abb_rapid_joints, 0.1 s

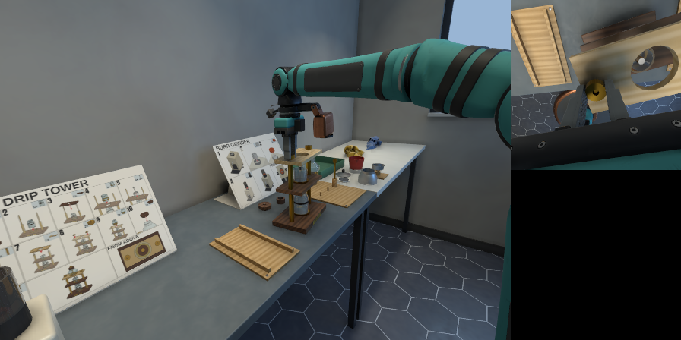R joints 28 0 86 0 93 156, 585 -281 267, 0 0 -100, -7 -100 0, 26. Camera 263 396 443, 54 -79 -29, -83 -55 -6
MoveAbsJ [28.2,0.2,86.3,0.1,93.3,155.6], vmax, fine, tool0;
g_MoveTo 26.2;

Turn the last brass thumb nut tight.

MoveAbsJ [28.2,0.3,86.3,0.2,93.4,150.0], vmax, fine, tool0;
g_MoveTo 15.5;
